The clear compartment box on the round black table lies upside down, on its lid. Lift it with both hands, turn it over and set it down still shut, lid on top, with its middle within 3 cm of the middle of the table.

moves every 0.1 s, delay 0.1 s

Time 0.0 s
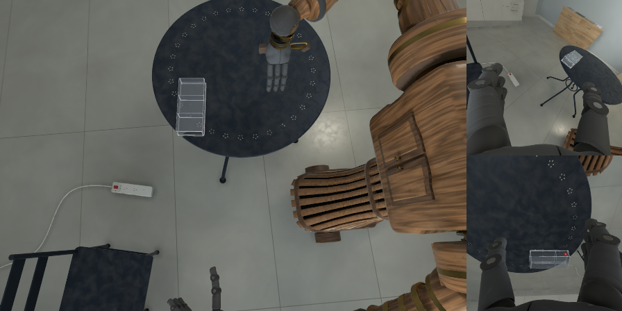C576 R534729385500600500509500400126t500425645i523574647m500574647r477574647e601660437 L473732209449536578574471561126t500576645i523426647m500426647r477426647e584714189

hold
Ri500503499r500503499
Ri500511495r500511495
Ri500517491r500517491
Ri500519489r500519489
Ri500516489r500516489
Ri500512491r500512491
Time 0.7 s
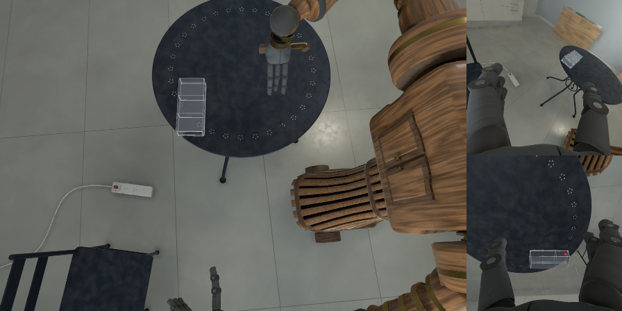C576 R534729385500600500509500400126t500424645i523594636m500574647r477594636e601660437 L473732209449536578574471561126t500576645i523426647m500426647r477426647e584714189

Ri500508493r500508493
Ri500505496r500505496
Lt500499500i500501500m500501500r500501500
R498500500500502502500 L501500503501500499500t500491500i500509500m500509500r500509500
R494500501501505504500 L502501507501501497500t500488500i500512500m500512500r500512500
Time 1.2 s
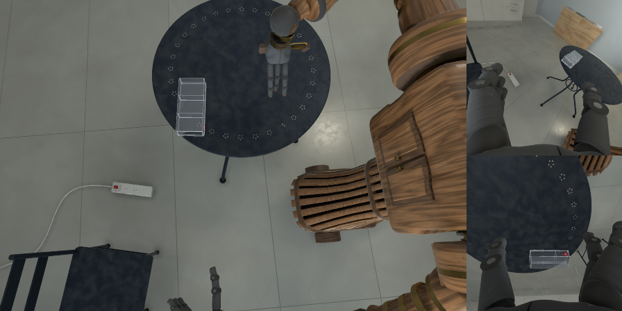C576 R533729385499600500508500400126t500424645i523603629m500574647r477603629e601658438 L473732210449535579573470561126t500573645i523429647m500429647r477429647e585714189

R490500501502509506500 L503503511502501495500t500489500i500511500m500511500r500511500
R485500502502512509500 L504504516504502494500t500491500i500511500m500511500r500511500
R483500503503514511500 L505505520505502493500t500493500i500511500m500511500r500511500
R482500503503515511500 L505505520504502492500t500494500i500510500m500510500r500510500
R481501502502516510500 L506506520504502492500t500494500i500504500m500504500r500504500
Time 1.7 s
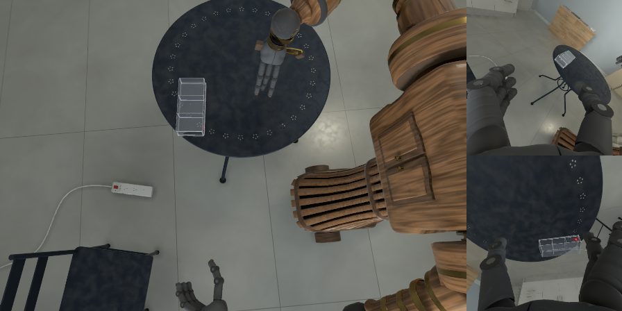C576 R524729387483598506484504401126t500424645i523603629m500574647r477603629e603671435 L475735219456536583571457556094t500559646i523447647m500447647r477447647e583716193

R481501502502516509500 L505506520505502492500t500493499i500503500m500503500r500503500
R481501502502516509500 L505506521505502492500t500501500
R481500502502517509500 L505505521505502492500t500493501i500507500m500507500r500507500
R480500502502517508500 L506506521505503492500t500498500i500500499m500500499r500500499
R479501502502517507500 L506507521505503491500t500490500i500504500m500504500r500504500
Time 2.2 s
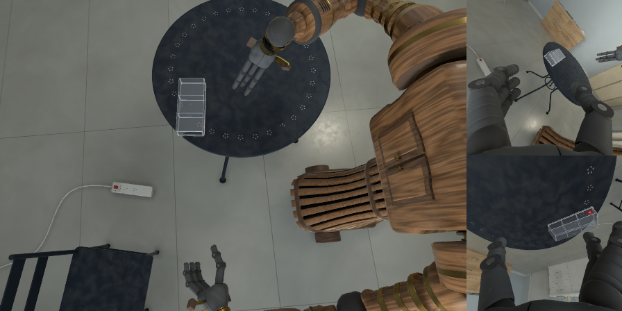C576 R513729388471594517453501412126t500424645i523603629m500574647r477603629e600699421 L478738231465533588565441548083t500553646i523453647m500453647r477453647e582718200

R479501503501517507500 L506506522505502491500t500499499i500497500m500497500r500497500
R478500503501517507500 L506506523505502491500i500498500m500498500r500498500
R477500503501518506500 L506507525505503491500
R476501503500518505500 L506507525505503490500
R475501503500518504500 L507507525506503490500
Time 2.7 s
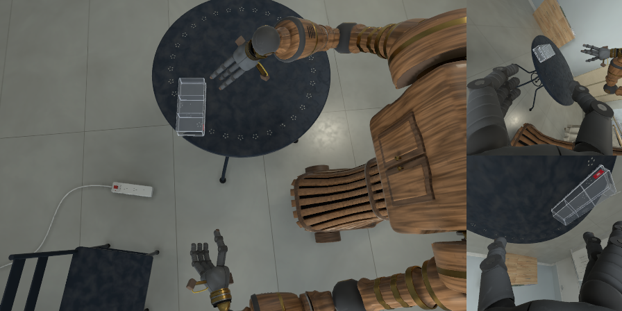C576 R500730390468591528426495433126t500424645i523603629m500574647r477603629e590716400 L482742244475530592555426539084t500552645i523450647m500450647r477450647e580720208

R474500503500518504500 L507508526506503490500
R472500504500518503500 L507509528506503489500
R470500504500518502500 L508508530507503488500
R468501504500518502500 L509509533507503487500
R466501505500518501500 L509510535507503486500
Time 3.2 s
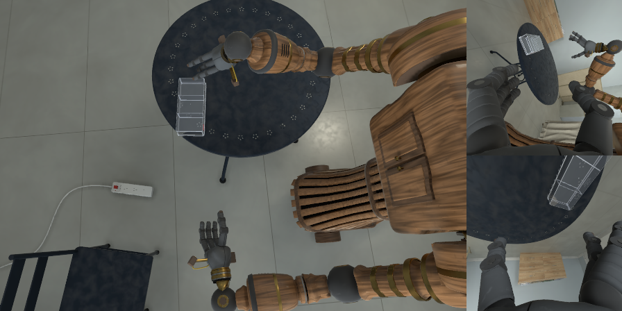C576 R484730392476590537408491463126t500424645i523603629m500574647r477603629e572719381 L486747261487521597538411525084t500552645i523450647m500450647r477450647e578722218

R464500505500518500500 L509511537508504486500
R462500505501517499500 L510512539509504485500
R461500506502515498500 L511512539509504485500
R460500505504512498500 L510511538508504485500
R464500504505509499500 L509510534507503486500
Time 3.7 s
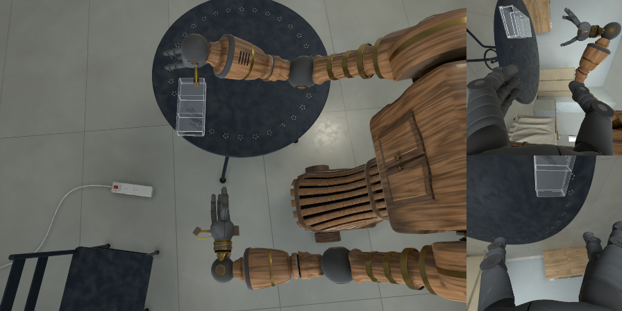C576 R463731395492589545400495493126t500424645i523603629m500574647r477603629e549706367 L491753283498507600512401507084t500552645i523450647m500450647r477450647e573720230

R471500504505507499500 L508509528506503489500
R482500503503504500500 L506505519504502493500
R493500502 L503501509502501497500
R500500502500500500500 L501500502
hold
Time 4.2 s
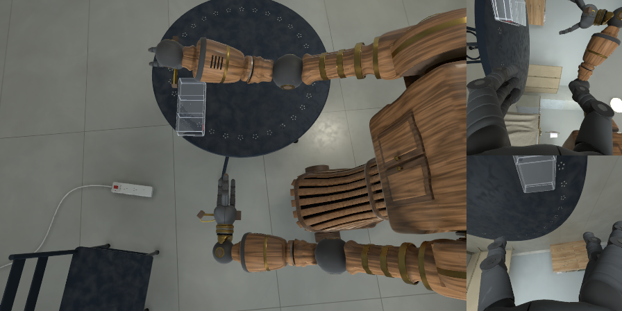C576 R454731396497587550400496500126t500424645i523603629m500574647r477603629e540696363 L494756292502500600500400500084t500552645i523450647m500450647r477450647e569717234

hold
R500502500 L500501500
R500506500e501507500 L501505500e501507500
R501511500e501514500 L501511500e502514500
R501517500e500519500 L500518500e501519500
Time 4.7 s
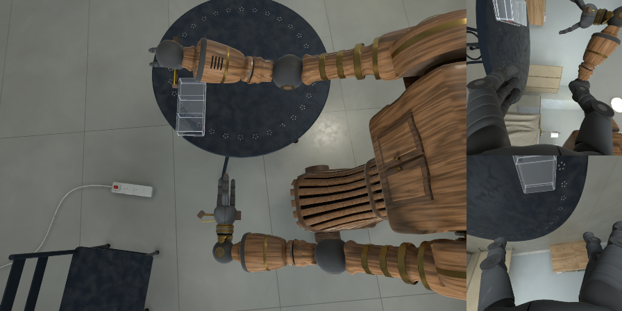C576 R454734396497587550400496500126t500424645i523603629m500574647r477603629e540699363 L494759292502500600500400500084t500552645i523450647m500450647r477450647e570720234

R500521500e500521500 L499522500e498519500
R499526500e501522499 L500526500e495517499
R500524500e501521499 L500523499e497518499
R501521500e501521500 L500521499e499519500
R501519500e500521500 L500520500e500520500
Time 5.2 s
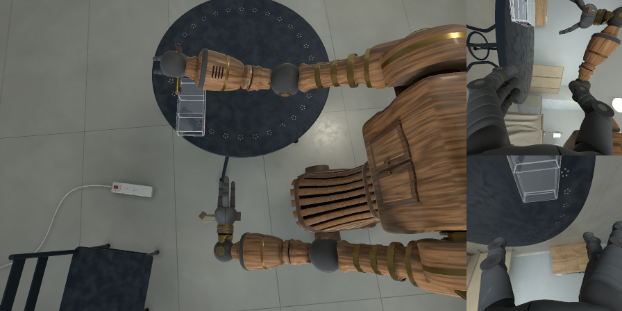C576 R454747396497587550400496500126t500424645i523603629m500574647r477603629e541711363 L494772291502500600500400500084t500552645i523450647m500450647r477450647e568730234

R500520500e500521500 L500520500e501521500
R500520500e500521500 L500520500e502522500
R500521500e501522500 L500521500e501521500
R500520500e500521500 L500520500e501521500
R501519500e500521500 L501519500e501521500
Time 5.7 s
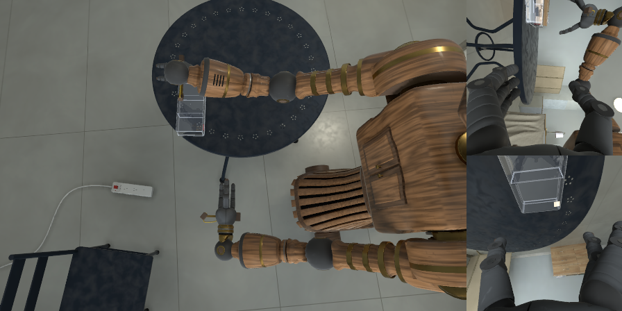C576 R454759396497587550400496500126t500424645i523603629m500574647r477603629e541723363 L494784291502500600500400500084t500552645i523450647m500450647r477450647e568742234

R501519500e501521500 L501519500e501520500
R500519500e500520500 L500520500e500520500
R500520500e500521500 L500520500e501521500
R500517500e500521500 L500517500e503523501
R500512500e500518500 L500512500e506523501
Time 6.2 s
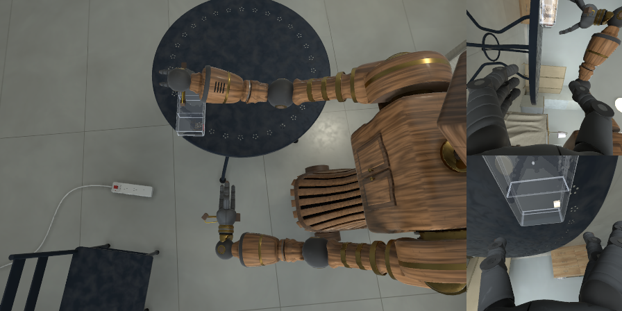C576 R454770396497587550400496500126t500424645i523603629m500574647r477603629e541734363 L494794291502500600500400500084t500552645i523450647m500450647r477450647e569754234

R500505500 L501506500e504514501
hold
hold
hold
hold
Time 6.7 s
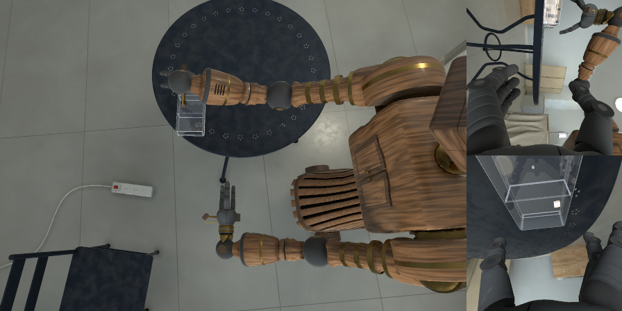C576 R454771396497587550400496500126t500424645i523603629m500574647r477603629e540737363 L494796291502500600500400500084t500552645i523450647m500450647r477450647e570758234

R501502500
R501507502500500501500
R502514505500500502500
R503523509500500503500
R502529512
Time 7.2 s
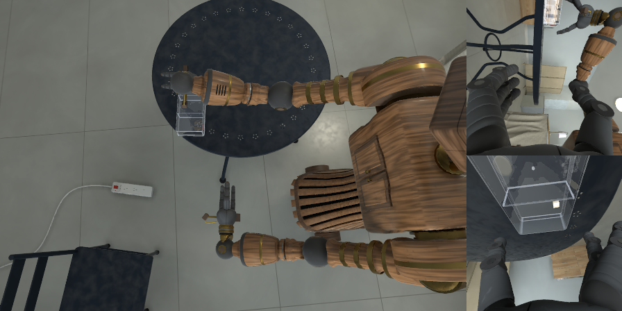C576 R455778398494587550400494500126t500424645i523603629m500574647r477603629e543740364 L494796291502500600500400500084t500552645i523450647m500450647r477450647e570758234

R501524510
R501517506500500501500
R501510503 L501499500
R501506503
L500500501
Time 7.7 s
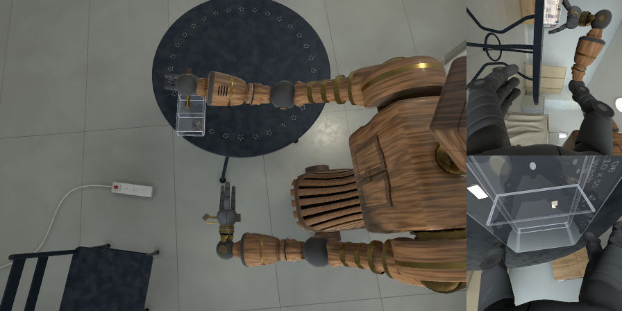C576 R455787401493586550400492500126t500424645i523603629m500574647r477603629e544741366 L494796291502500600500400500084t500552645i523450647m500450647r477450647e570758234

L499501501
hold
R501499500
hold
hold
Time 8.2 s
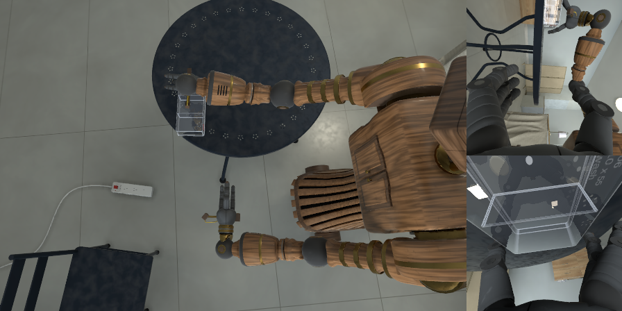C576 R455787402493587550400492500126t500424645i523603629m500574647r477603629e544741366 L494796292502500600500400500084t500552645i523450647m500450647r477450647e569757234

Rt500508500m500492500
Rt500512500m500488500
Rt500511500m500489500 L501499499
Rt500509499m500490499
Rt500507499m500491499
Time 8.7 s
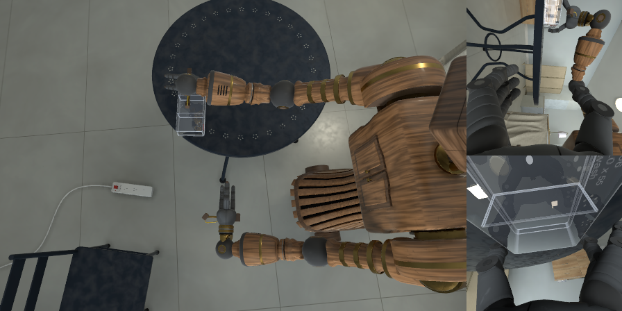C576 R455787402493587550400492500107t500436645i523603629m500561647r477603629e544741366 L494796291502500600500400500084t500552645i523450647m500450647r477450647e570758234

Rt500499500m500499500
Rt500500502i500497502m500494502r500497502
Rt500504503i500494505m500488503r500494505
Rt500506502i500494505m500487502r500494505
Rt500509502i500494505m500485501r500494505
R502500498498500500500t500510501i500494505r500494505 L500499501
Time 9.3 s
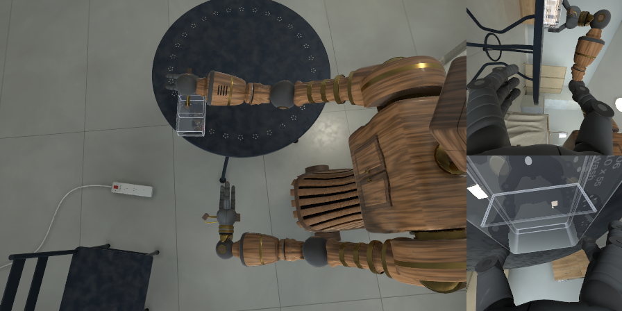C576 R455787402493587550400492500105t500435646i523597634m500559647r477597634e544741366 L494796291502500600500400500084t500552645i523450647m500450647r477450647e570758234

R506500494495500500500i500493505r500493505 L500499503
R511500489491499500500i500493504r500493504 L500498505
R517500484486499500500i500493504r500493504 L500496508
R520500480483499500500t500508501i500493504m500484501r500493504 L499495510
R520500478482498500500i500493504r500493504 L499496509500499500500
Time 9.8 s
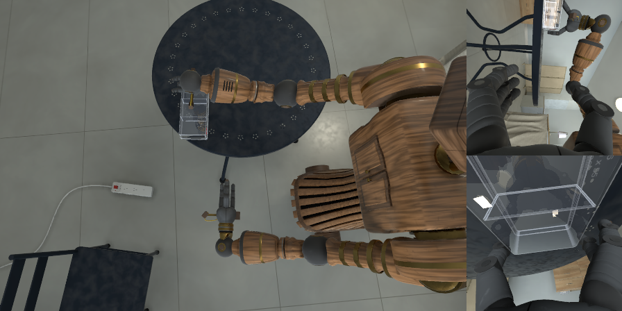C576 R461787396493594534400492501105t500437646i523587640m500559647r477587640e551747371 L494795295502500600500400500084t500552645i523450647m500450647r477450647e570758236

R519500478482498500500i500493504r500493504 L498497508
R519500479481499500500 L499497509
R520500480481499500500i500496502r500496502 L499496510
R520500480482499500500 L499497510
R520500480482499500500 L499497510
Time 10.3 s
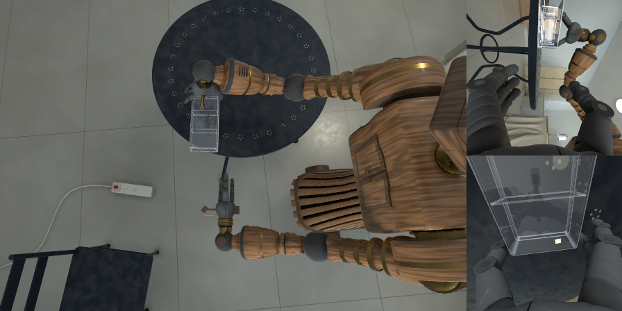C576 R472787383492600500400492500104t500436645i523579645m500558647r477579645e560752380 L493793300501500600500400500084t500552645i523450647m500450647r477450647e570758239

R520500481481499499500 L499499510
R520501481481499499500 L499499509
R520501480482498500500 L499499509
R520501479482498501500 L499499510
R520501479482499500500 L499500510
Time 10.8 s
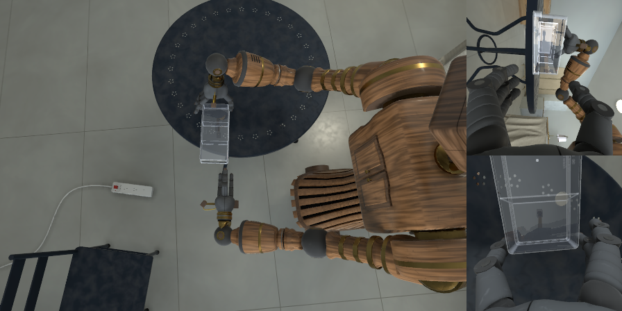C576 R483787371492594467400492501104t500436645i523578645m500558647r477578645e572754391 L492793305501500600500400500084t500552645i523450647m500450647r477450647e569756242

R518501481483499500500 L499500508
R514501484486499500500 L499500506
R511500488490499500500 L501500505
R508500492493499500500 L500499504
R504500496495500500500 L499499503
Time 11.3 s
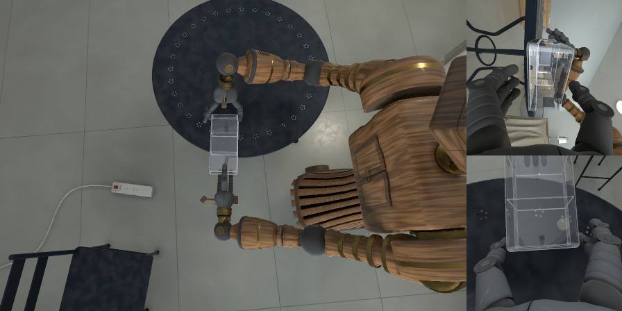C576 R491787362494583444400493501104t500436645i523578645m500558647r477578645e579755396 L492793309501500600500400500084t500552645i523450647m500450647r477450647e567755243

hold
R500500501
hold
hold
hold
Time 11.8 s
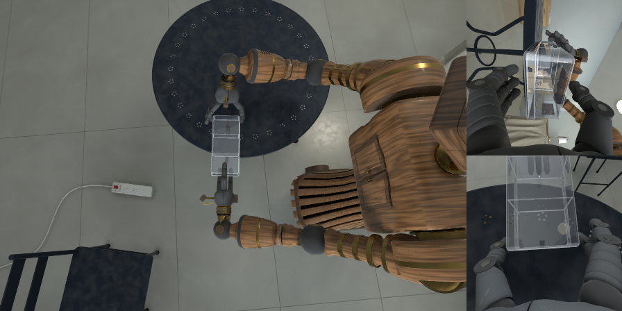C576 R492788362494581441400493501104t500436645i523578645m500558647r477578645e580755396 L491793309501500600500400500084t500552645i523450647m500450647r477450647e567755244

hold
R500499499 L501500498
hold
hold
hold
hold
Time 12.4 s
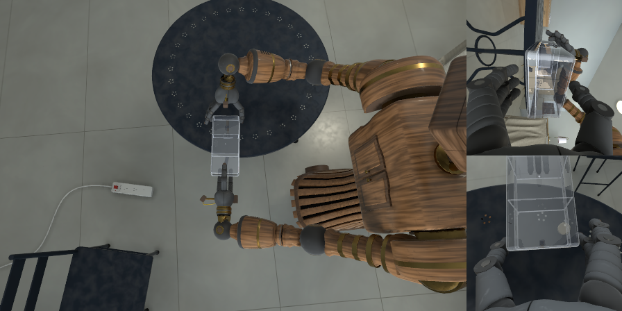C576 R491788361494581441400493501104t500436645i523578645m500558647r477578645e580755396 L491793309501500600500400500084t500552645i523450647m500450647r477450647e568755244

R500502500500500496500 L501499502t500495500i500504500m500504500r500504500
R499504499500499491500 L500499502t500487500i500512500m500512500r500512500
R498505499500499490500 L499500502i500512500m500512500r500512500
R498505499500500491500 Li500512500m500512500r500512500
Lt500495500i500512500m500512500r500512500
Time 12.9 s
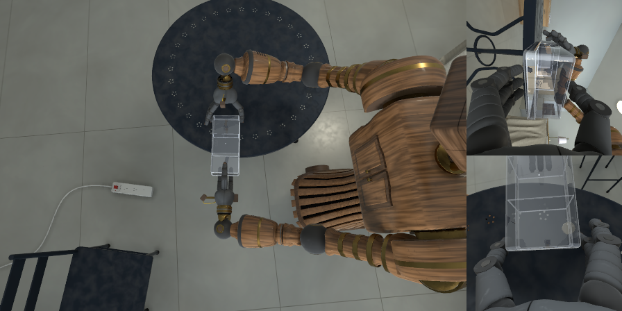C576 R491789361503581441400504500104t500436645i523578645m500558647r477578645e574755392 L491793310501500600500400500063t500542645i523461647m500461647r477461647e568755244

Lt500492500i500512500m500512500r500512500
R501503500 L500500501t500489500i500512500m500512500r500512500
Lt500498500i500500499m500499500r500499500
R501502500500500498500 Lt500491498i500502499m500502499r500501499
L500499502t500482496i500506498m500506498r500506498
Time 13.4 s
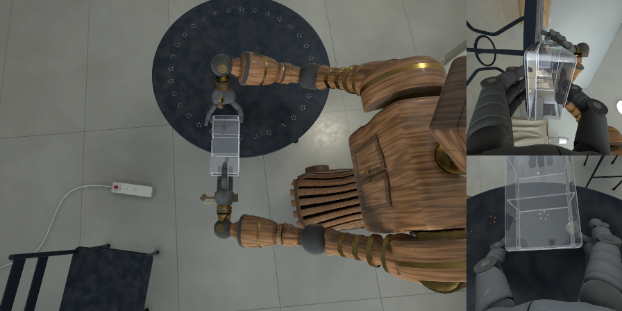C576 R491789361505581441400506501105t500436645i523578645m500559647r477578645e573755391 L491793310501500600500400500053t500539646i523469647m500469647r477469647e567755244

L501500501t500478494i500511497m500510497r500510497
L501500500i500511498
R500501499 Lt500478494i500513497m500513497r500513497
R500501500
L500500501
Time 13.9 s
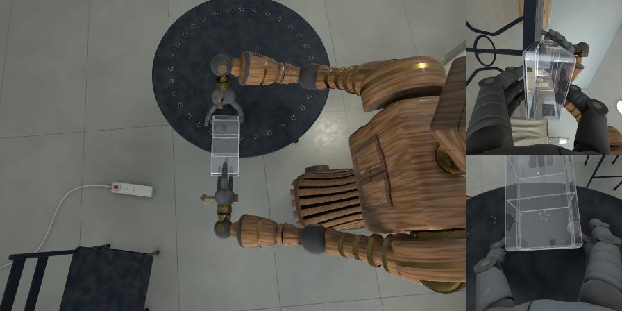C576 R491789361505581441400507500105t500436645i523578645m500559646r477578645e573755391 L491793310501500600500400500050t500537645i523469646m500469646r477470646e567755244

Li500513498r500512498
hold
hold
hold
hold
R501501500 Lt500477495
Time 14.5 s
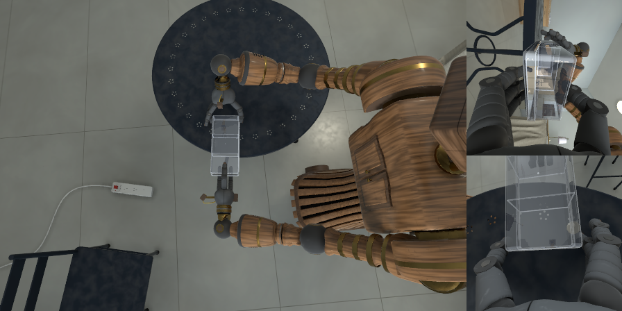C576 R491789361505581441400507500105t500436645i523578645m500559646r477578645e573755392 L491793310501500600500400500050t500537645i523470646m500470646r477470646e567755244

R501501499 L501499500m500512498
hold
L499500499
L499500499
hold
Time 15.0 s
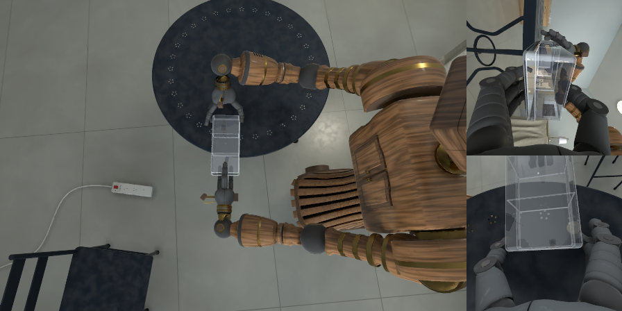C576 R491789361505581441400507500105t500436645i523578645m500559646r477578645e573755391 L491793310501500600500400500050t500537645i523470647m500470646r477470646e568755244

hold
hold
hold
hold
hold
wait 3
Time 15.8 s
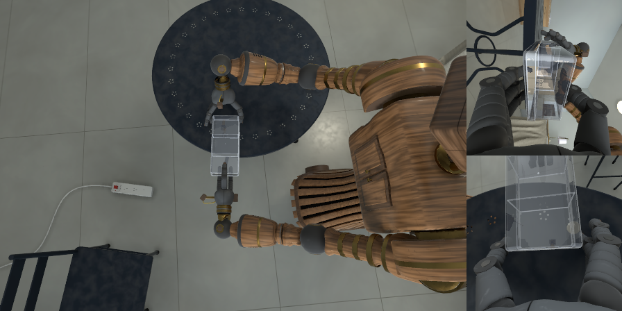C576 R491789361505581441400507500105t500436645i523578645m500559646r477578645e573755391 L491793310501500600500400500050t500537645i523470647m500470647r477470646e567755244

hold
R502495500499501499500 L501494500
R502489500498501499500 L501488500
R500481499496501500500 L499481500i500513497
R499474498494501500500 L498474498
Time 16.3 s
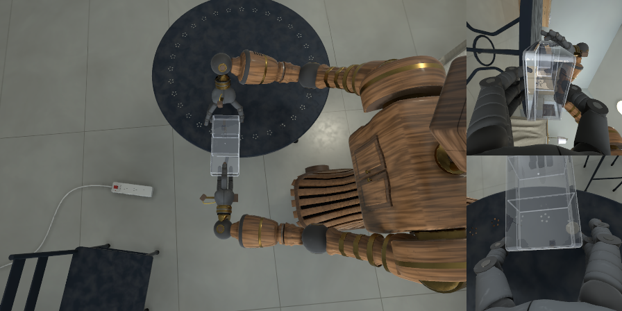C576 R491785361505579439400507501105t500436645i523578645m500559646r477578645e573754393 L491788309501500600500400500050t500537645i523469647m500470647r477470646e570757245

R499466495492501500500 L497465494m500512497
R498460491491501500500 L497459491501501500500
R497457489490501500500 L495456488
R496457488490501500500 L495457487501501500500
R496458487490501500500 L494457486
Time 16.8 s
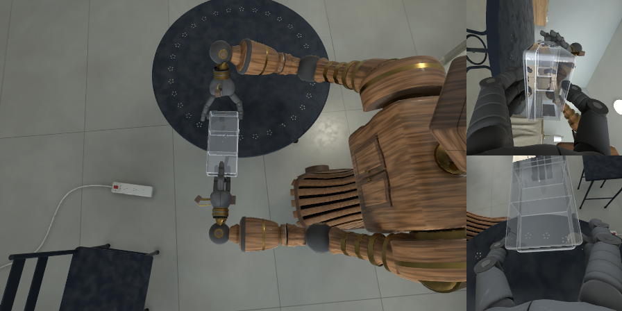C576 R490763356503568426400507503105t500437645i523578645m500559647r477578645e570749397 L489766304502500600500400500050t500537645i523470647m500470647r477470646e573759244

R496459485490501500500 L494458484500501500500
R495459484490501500500 L494458483
R495460483490501500500 L493458483501501500500
R494460483490501500500 L493459482
R494460482490501501500 L492459482501501501500
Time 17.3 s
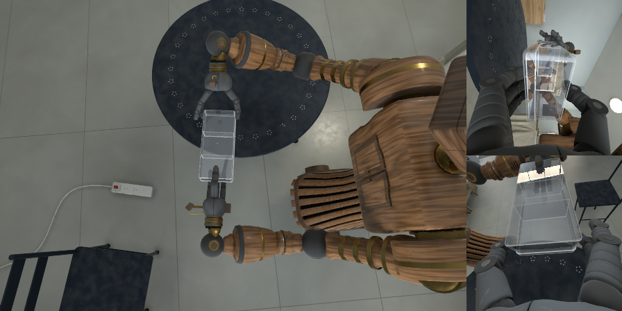C576 R486740347501553415400508504104t500437645i523578645m500559647r477578645e564745396 L485743295504500600499400500050t500537645i523469647m500470647r477470646e568756239

R495460482490501501500 L493459481
R495461481491501500500 L493459480500501500500
R493462479491501500500 L492461479
R492462478491501501500 L491461478
R493462478491501501500 L491461478
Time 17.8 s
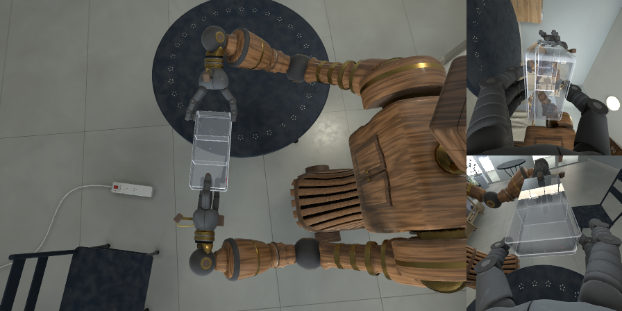C576 R483718336498537407400507505104t500437645i523578645m500559647r477578645e557742391 L480721284505501600500400501050t500537645i523470647m500470647r477470646e559748231

R494462479491502501500 L492461479501501501500
R494463479491502501500 L492461479
R493463478491501500500 L491461478
R492463477491501500500 L491462477500501500500
R493464477491501501500 L491463478
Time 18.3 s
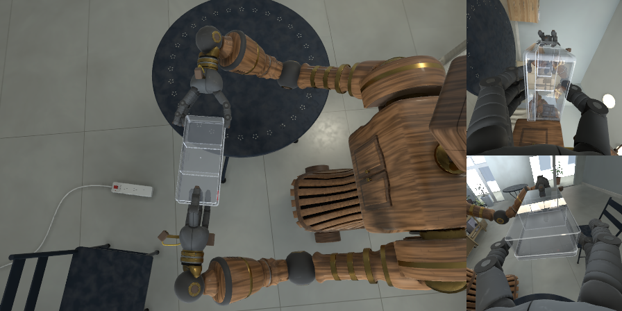C576 R479697323495522402401508507104t500436645i523578645m500559647r477578645e548739382 L475699271507501600500400501050t500537645i523469647m500470647r477470647e549735221

R493464477491501501500 L491462478501501500500
R493464477491502501500 L491462477
R492464476491502501500 L491463476
R492465476492501501500 L491464476
R494471479493501500500 L493469480
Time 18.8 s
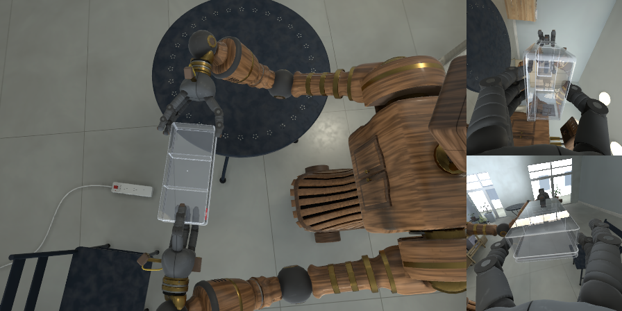C576 R474677310493505400401507508104t500436645i523578645m500558647r477578645e540734370 L470679258508500600500400500050t500537645i523470647m500470646r477470646e542716213

R497477484494501500500 L496476485500501500500
R499487492 L498486493
R499496500
L499500502
hold
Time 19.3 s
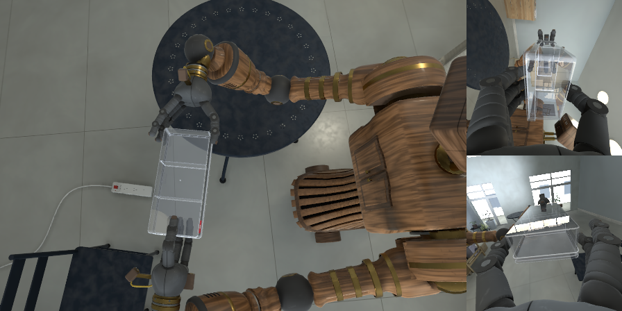C576 R473671305492500400401508508104t500436645i523578645m500558647r477578645e538732366 L468673254509501600500400501050t500537645i523470647m500470646r477470647e540709211

L501499500
hold
hold
R502499499 L501499500
R502499498
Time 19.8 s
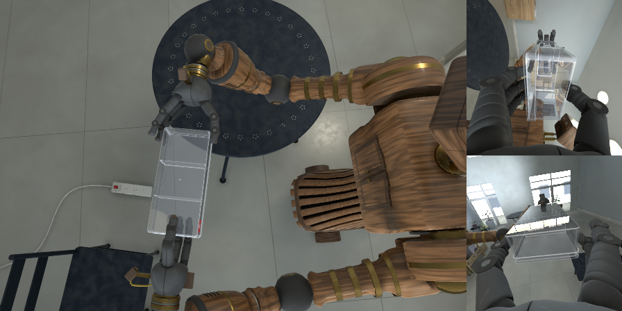C576 R473671305492500400401508508104t500436645i523578645m500559647r477578645e538732366 L468673254509500600500400500050t500537645i523470647m500470646r477470646e540709211

hold
hold
hold
R501500500500500503500 L501499501501500502500
R501499500501500514500 L500499501502500514500
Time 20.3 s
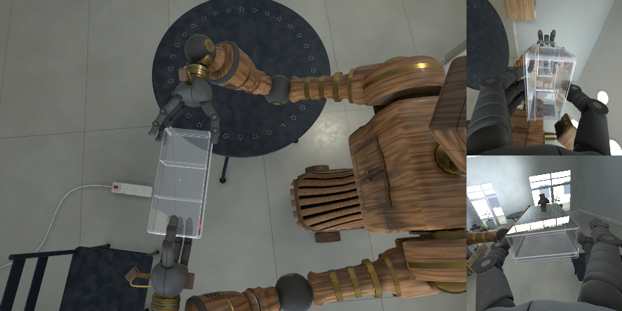C576 R473671305491500400401506509104t500436645i523578645m500558647r477578645e538732366 L469673253509500600501400500050t500537645i523470647m500470646r477470646e540709211

R501499499502500526500 L500499501503500527500
R503499500503499538500 L501498501504500538500
R503500500504499545500 L500498501505500545500
R501501498505500548500 L499498500505500548500
R501501498505500549500 L499498499505500549500
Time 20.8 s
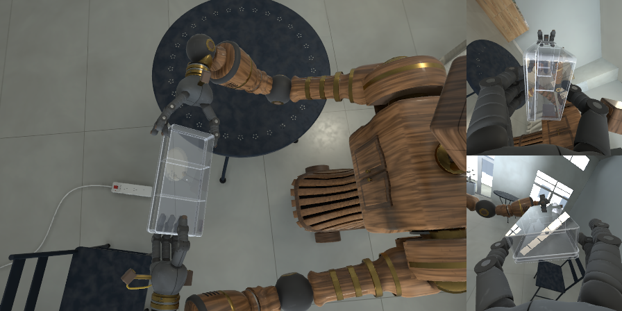C576 R474671305491500400422437507104t500436645i523578645m500558647r477578645e538733366 L468672254509500600568427494050t500537645i523470647m500470646r477470646e539708211

R501500498505500550500 L499497500505500550500
R502500499505500550500 L500497501505500550500
R502501500505499548500 L501497501505500548500
R501501500504499545500 L501497501505500545500
R500501500504500539500 L501498501504501539500
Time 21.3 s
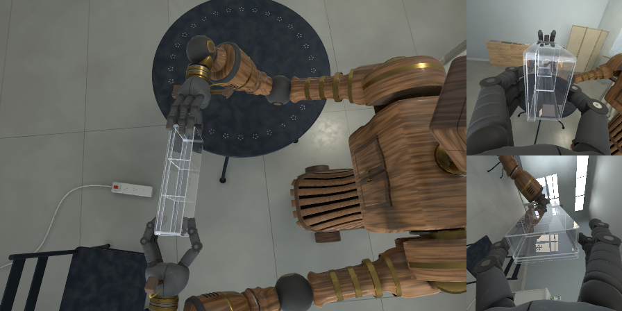C576 R474672305492499400504400500104t500436645i523578645m500558647r477578645e539733366 L467671254508500600599511492050t500537645i523470647m500470646r477470646e539707211

R500501500504501533500 L501498502503501533500
R503504503503499526500 L503502504503500527500
R505510508504496520500 L506509508502500521500
R507517512505495517500 L509516513502501517500
R510520514505495516500 L511520515502501516500
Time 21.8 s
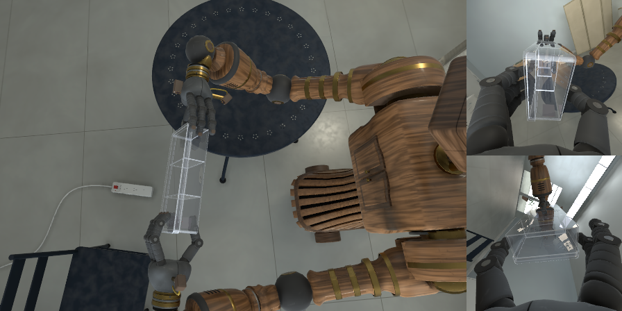C576 R476677308496503400550414496104t500436645i523578645m500558647r477578645e540734369 L470675256508500600582557493050t500537645i523470647m500470646r477470646e541713213

R511524516506495515500 L512524517501501516500
R511527518506495515500 L511527520501501516500
R512530520507496516500 L511530521502501516500
R513532520507496516500 L513532522502501516500
R514533520507496515500 L514533521502501516500
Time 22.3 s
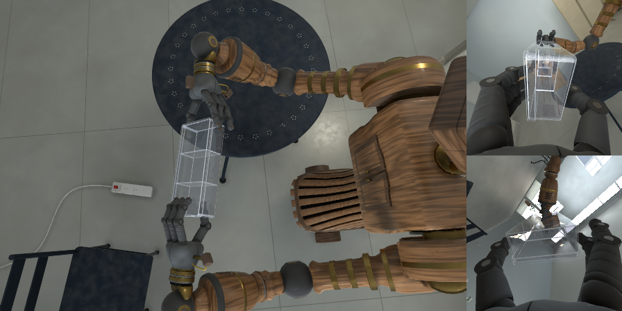C576 R482693318502514401575434493104t500436645i523578645m500558647r477578645e547739379 L476692267509500600560580494050t500537645i523470647m500470646r477470646e547730219

R515534520508496514500 L515534521502501515500
R515535520508497513500 L514535521501501514500
R514535520508497513500 L514535521501501514500
R514535519508497512500 L514535520501501513500
R514536518508498511500 L513536519502501512500
